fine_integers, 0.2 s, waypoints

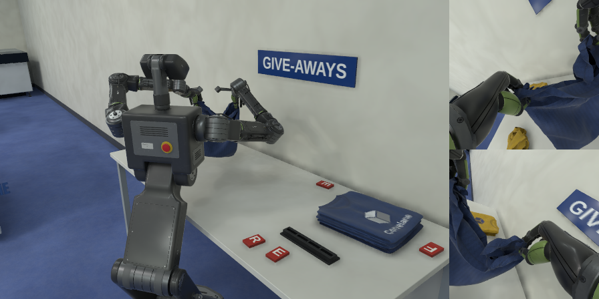R 600 -143 376, 38 11 -92, 89 24 40, 0, tips 16 44 122, 21 57 126, 7 58 126, -12 49 122, -28 50 110. L 575 63 371, 37 -5 -93, -92 7 -38, 3, tips 19 -44 121, 21 -63 126, 4 -61 126, -13 -54 122, -28 -56 109. Base. Camera -1277 -672 828, 90 29 -34, 29 -96 -3
60029,-14271,37582,17315,22748,4703,0,1558,4358,12230,2093,5686,12646,654,5842,12642,-1241,4853,12197,-2780,5028,10966,57477,6339,37124,-19439,20994,-4280,328,1925,-4413,12145,2097,-6336,12633,370,-6146,12553,-1267,-5436,12172,-2803,-5596,10913,0,0,0

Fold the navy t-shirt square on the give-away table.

60544,-12877,37763,18069,21901,4654,0,2180,8145,9801,1908,2851,11208,523,4233,11800,-1241,4933,12197,-2769,5072,10966,59762,7776,37319,-18481,21794,-4644,0,2136,-7806,9924,1952,-3403,11312,488,-4736,11887,-1253,-5507,12136,-2797,-5593,10914,-3,-6,-3
